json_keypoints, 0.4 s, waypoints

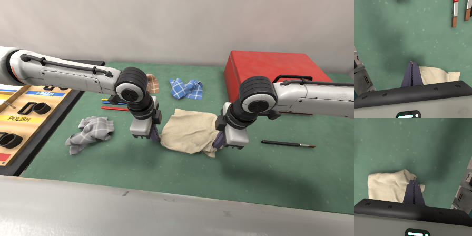R 352 -126 825, 1 5 -100, -100 2 0, 2. L 355 115 824, 0 -6 -100, 100 -2 0, 2. Base. Head 6 54. Camera 142 7 1268, 58 6 -81, 10 -99 0
{"right": {"points": [350.9, -132.1, 945.1, 362.6, -126.1, 825.3, 340.6, -125.7, 825.2]}, "left": {"points": [355.2, 122.1, 943.9, 365.9, 115.2, 824.1, 343.8, 115.6, 824.1]}, "base": [0.0, 0.0, 0.000], "head": [0.101, 0.949]}

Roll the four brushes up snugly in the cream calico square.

{"right": {"points": [351.1, -132.1, 946.0, 370.7, -126.1, 826.3, 332.8, -125.7, 826.1]}, "left": {"points": [355.1, 121.8, 943.8, 364.6, 114.9, 824.0, 344.6, 115.3, 824.0]}, "base": [0.0, -0.1, 0.000]}
